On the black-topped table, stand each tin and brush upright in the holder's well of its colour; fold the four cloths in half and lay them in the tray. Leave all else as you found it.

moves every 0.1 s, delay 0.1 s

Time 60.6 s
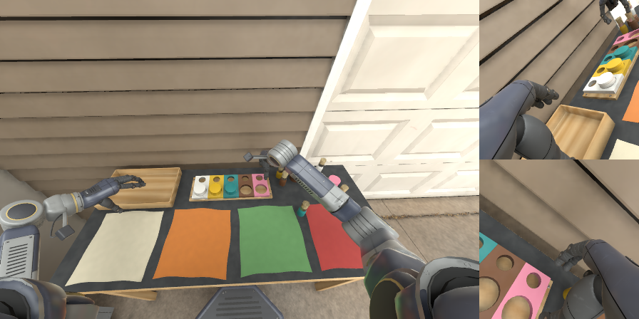C545 R533636365500600500495500600070t515504624i524589626m506589626r490541566l479539559e589609289 L403630326526591534445542428096t515512623i521394624m504394625r487393622l472396602e403617225

R549500512501504500500e516498488
R549500512500504499500
R549499512500505500500
R549500512500505500500
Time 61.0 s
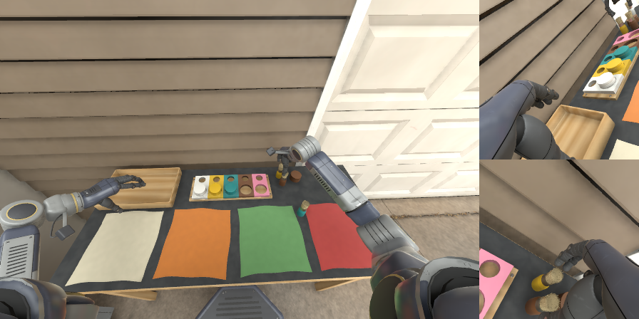C545 R554637371500600499502501600070t515504624i524589626m506589626r490541566l479539559e597608284 L403630326525591534445542428096t515512623i521394624m504394625r487393622l472396602e403617225

R547505512501505500500e511496493
R542513510500505500500
R527527506
R511538502
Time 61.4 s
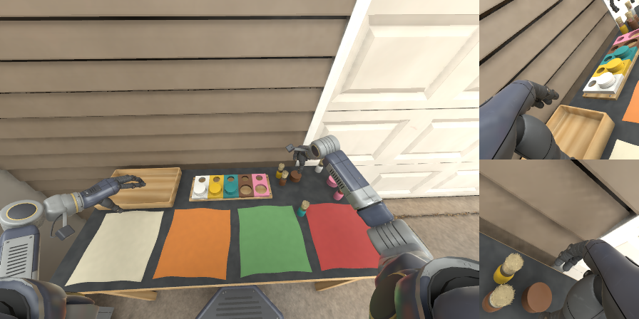C545 R573641377500600499509501600070t515504624i524589626m506589626r490541566l479539559e601607280 L403630326525591534445542428096t515512623i521394624m504394625r487393622l472396602e403617225

R503539499
R501532499501500499500
R500523499e496505496
R499516499e498502498
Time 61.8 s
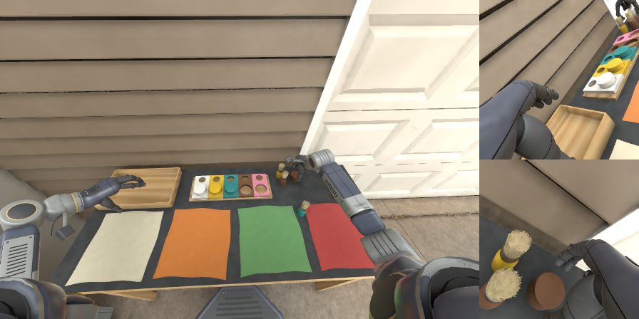C545 R575656377500600499509501600070t515504624i524589626m506589626r490541566l479539559e598612277 L403630326525591534445542428096t515512623i521394624m504394625r487393622l472396602e403617225

R500508499
hold
hold
Rt500505500i500497500m500495500
hold
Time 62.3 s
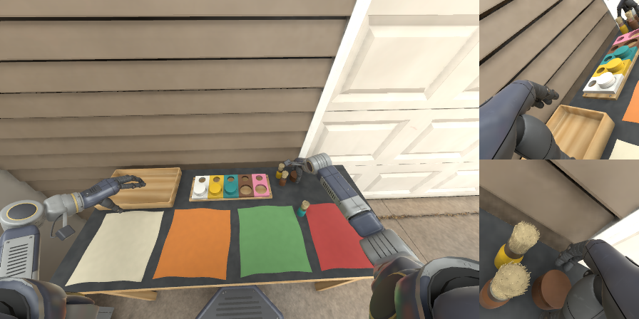C545 R574660377500600500509500600070t515504624i524589626m506589626r490541566l479539559e597613276 L403630326525591534445542428096t515512623i521394624m504394625r487393622l472396602e403617225

Ri500497500m500495500
Rt500504500i500497500m500495500
Rt500504500i500496500m500495500
Rt500504500m500495500
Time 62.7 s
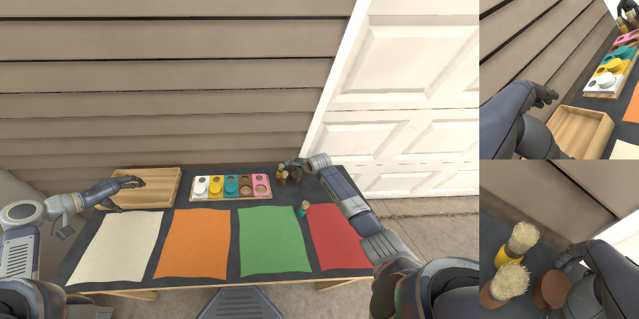C545 R574660377500600500509500600059t515510624i524585626m506582626r490541566l479539559e597613276 L403630326525591534445542428096t515512623i521394624m504394625r487393622l472396602e403617225

Rt500504500i500496500m500495500
Rt500504500i500496500m500494500
Rt500499500i500495500m500498500
Ri500494500m500500499
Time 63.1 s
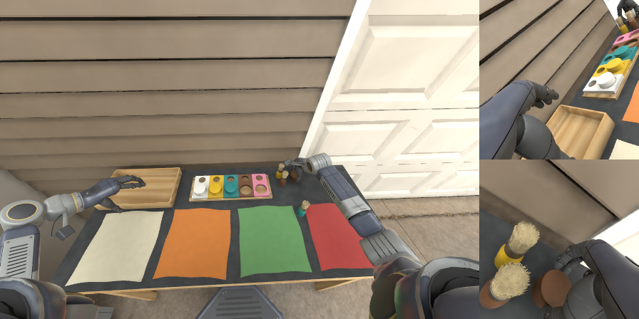C545 R574660377500600500509500600051t515513625i524580626m506578626r490541566l479539559e597613276 L403630326525591534445542428096t515512623i521394624m504394625r487393622l472396602e403617225

Ri500494500
Ri500497500
Rt500508499i499497499m500496499
Rt501515499i499494499m500493499r500500497l500500497
Rt501520497i499492498m500491498
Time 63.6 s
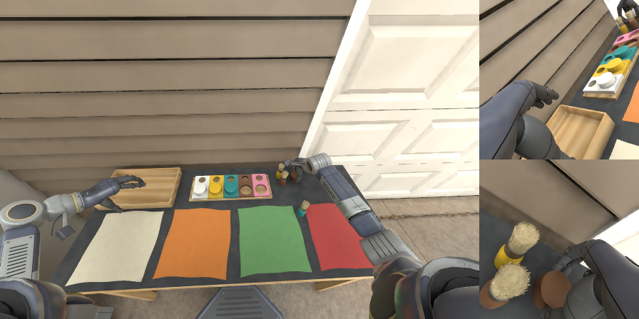C545 R574660377500600500509500600049t515512624i524576626m506577625r490541565l479539559e597613276 L403630326525591534445542428096t515512623i521394624m504394625r487393622l472396602e403617225

Rt501518498
Rt501519497i499490498m500491498r500500497l501500498
R501499499l501501498
Rr499500497l501501498
R501497499r499500497l500500498
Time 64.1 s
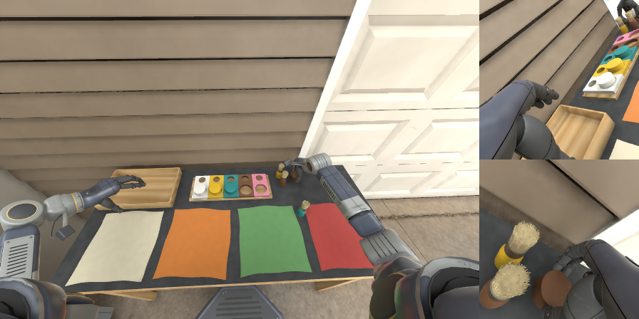C545 R574660377500600500509500600047t515514624i524575625m506576625r491540561l479540555e597613276 L403630326525591534445542428096t515512623i521394624m504394625r487393622l472396602e403617225

R500490499
R500481499r500501497l500500498
R500471499
R500462499
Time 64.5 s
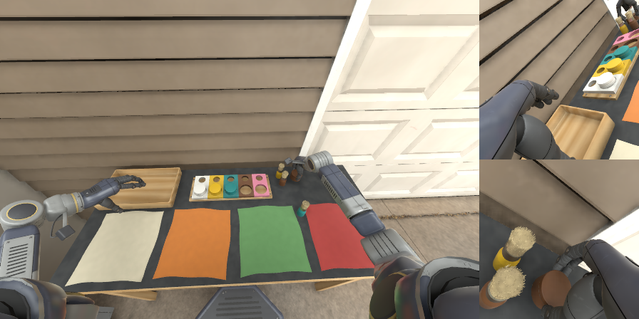C545 R574656377500600500509500600047t515514624i524575625m506576625r490540558l479540553e598612276 L403630326525591534445542428096t515512623i521394624m504394625r487393622l472396602e403617225

R500455499r500501499l500501499e510483511
R497453498e510481512
R485462493e504487511
R470474488r500501499l500501499e497495510
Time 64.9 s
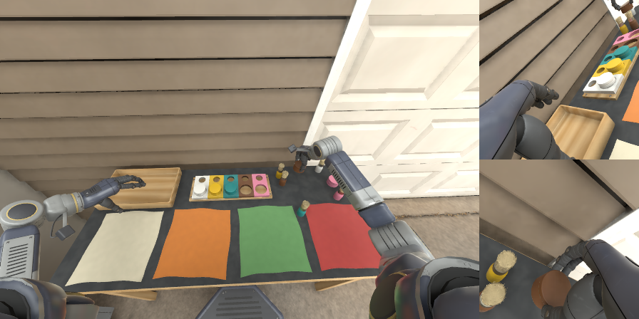C545 R574638376500600500509500600047t515514624i524575625m506576625r490542557l478541552e602606280 L403630326525591534445542428096t515512623i521394624m504394625r487393622l472396602e403617225

R459488485500497500500e492501509
R453497484500495500500e489504508
R451501484500495500500e487504509
R451502484500495500500e485504510
